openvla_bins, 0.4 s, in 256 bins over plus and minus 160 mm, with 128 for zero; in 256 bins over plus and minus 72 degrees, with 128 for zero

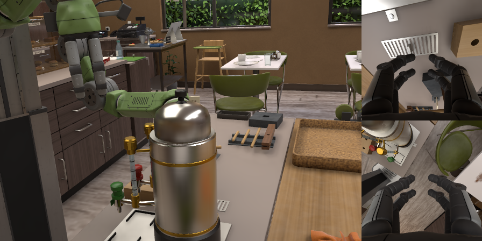R -160 -57 653, 10 95 30, 27 26 -93, 26, tips 18 -21 147, 18 21 147, -18 21 147, -18 -21 147. L 34 179 1154, 18 89 42, -86 -7 51, 26, tips 19 21 147, 18 -21 146, -18 -21 147, -18 22 147. Base. Camera 1331, -5 -95 -29

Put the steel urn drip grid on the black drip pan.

129 128 128 128 128 128 52 128 128 128 128 128 128 128 128 128 128 128 128 152 147 130 128 112 127 53 128 128 128 128 128 128 128 128 128 128 128 128 128 128 128
